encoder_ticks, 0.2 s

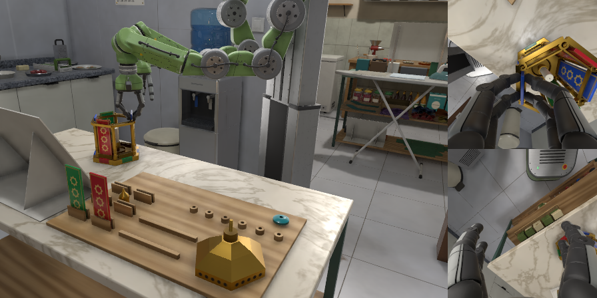R joints 13 -26 89 54 110 160 7, 451 -285 1000, 0 0 -100, 0 100 0, 126, tips 18 -74 147, 18 74 147, -18 74 147, -18 -74 147. L joints -25 18 58 33 129 138 -40, 552 -33 982, -1 -2 -100, 97 -22 -1, 3, tips 18 10 147, 18 -10 147, -18 -10 146, -18 10 146. Torso joints 756. Base. Camera 768 1196 1315, -41 -84 -35, -91 42 3
2199,1747,3064,2663,3298,3863,2123,126,18,-74,147,18,74,147,-18,74,147,-18,-74,147,1759,2248,2707,2418,3514,3622,1595,3,18,10,147,18,-10,147,-18,-10,146,-18,10,146,756,0,0,2048

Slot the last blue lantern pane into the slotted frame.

2199,1745,3066,2664,3298,3864,2123,126,18,-74,147,18,74,147,-18,74,147,-18,-74,147,1759,2245,2711,2419,3512,3624,1594,9,18,13,147,18,-14,147,-18,-13,146,-18,13,146,756,0,0,2048
